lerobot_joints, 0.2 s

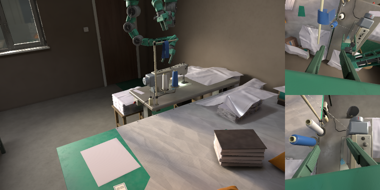R joints -43 -22 40 78 95 143 56, 327 -86 1115, 12 -51 -85, -97 -24 0, 82. L joints -50 21 84 13 52 -161 21, 408 -142 1445, 21 20 -96, -98 5 -21, 44. Torso joints 627. Base. Camera 2046 -1346 1727, -79 44 -41, 51 86 -6
{"right_j1.pos": -42.6, "right_j2.pos": -22.0, "right_j3.pos": 40.2, "right_j4.pos": 78.1, "right_j5.pos": 94.8, "right_j6.pos": 142.6, "right_j7.pos": 55.7, "right_grip.pos": 79, "left_j1.pos": -50.1, "left_j2.pos": 20.8, "left_j3.pos": 84.2, "left_j4.pos": 12.5, "left_j5.pos": 52.0, "left_j6.pos": -160.6, "left_j7.pos": 20.7, "left_grip.pos": 43, "t1.pos": 627.0, "forward.pos": 0.0, "left.pos": 0.0, "turn_left.pos": 0.0}

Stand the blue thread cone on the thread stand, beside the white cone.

{"done": true}
